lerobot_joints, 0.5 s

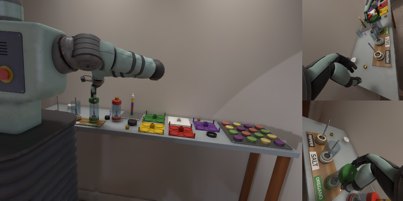R joints 61 62 -68 136 66 -79 85, 377 -111 992, -3 0 -100, 87 50 -2, 50, tips 12 8 105, 20 71 106, 5 71 106. L joints 76 101 -84 137 88 -40 31, 369 257 1047, 0 0 -100, -77 64 0, 23, tips 13 -22 105, 20 -57 106, 5 -57 106. Torso joints 318. Base. Camera -522 -515 1244, 97 9 -24, 11 -99 8
{"right_j1.pos": 61.5, "right_j2.pos": 62.3, "right_j3.pos": -68.5, "right_j4.pos": 135.5, "right_j5.pos": 66.2, "right_j6.pos": -79.5, "right_j7.pos": 85.5, "right_grip.pos": 62, "right_thumb_x.pos": 12.2, "right_thumb_y.pos": 8.2, "right_thumb_z.pos": 104.9, "right_index_x.pos": 20.0, "right_index_y.pos": 71.4, "right_index_z.pos": 105.7, "right_middle_x.pos": 5.5, "right_middle_y.pos": 70.5, "right_middle_z.pos": 105.6, "left_j1.pos": 75.8, "left_j2.pos": 100.7, "left_j3.pos": -83.8, "left_j4.pos": 136.6, "left_j5.pos": 88.3, "left_j6.pos": -40.1, "left_j7.pos": 31.1, "left_grip.pos": 29, "left_thumb_x.pos": 12.7, "left_thumb_y.pos": -21.6, "left_thumb_z.pos": 104.8, "left_index_x.pos": 20.2, "left_index_y.pos": -57.4, "left_index_z.pos": 105.7, "left_middle_x.pos": 5.3, "left_middle_y.pos": -57.0, "left_middle_z.pos": 105.5, "t1.pos": 317.8, "forward.pos": 0.0, "left.pos": 0.0, "turn_left.pos": 0.0}

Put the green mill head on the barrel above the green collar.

{"right_j1.pos": 60.1, "right_j2.pos": 61.6, "right_j3.pos": -69.0, "right_j4.pos": 134.8, "right_j5.pos": 64.2, "right_j6.pos": -78.8, "right_j7.pos": 85.1, "right_grip.pos": 68, "right_thumb_x.pos": 12.1, "right_thumb_y.pos": 5.1, "right_thumb_z.pos": 104.9, "right_index_x.pos": 20.2, "right_index_y.pos": 74.6, "right_index_z.pos": 105.6, "right_middle_x.pos": 5.5, "right_middle_y.pos": 73.1, "right_middle_z.pos": 105.7, "left_j1.pos": 75.8, "left_j2.pos": 100.6, "left_j3.pos": -83.8, "left_j4.pos": 136.6, "left_j5.pos": 88.3, "left_j6.pos": -40.1, "left_j7.pos": 31.1, "left_grip.pos": 29, "left_thumb_x.pos": 12.7, "left_thumb_y.pos": -21.7, "left_thumb_z.pos": 104.8, "left_index_x.pos": 20.2, "left_index_y.pos": -57.7, "left_index_z.pos": 105.7, "left_middle_x.pos": 5.2, "left_middle_y.pos": -57.1, "left_middle_z.pos": 105.5, "t1.pos": 317.8, "forward.pos": 0.0, "left.pos": -0.1, "turn_left.pos": 0.0}
